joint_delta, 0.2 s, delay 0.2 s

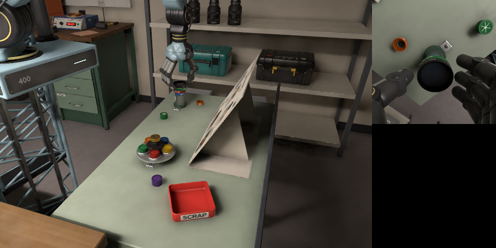R joints -36 42 30 115 -38 33 -143, 360 503 116, 0 -1 -100, -58 -82 1, 67, tips 0 -46 176, 30 44 178, 0 45 178, -30 44 178. Torso joints 628. Camera 960 -489 553, -44 76 -49, 87 50 -1

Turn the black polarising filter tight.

R500499499500502498503497t500503500i500497500m500497500r500497500
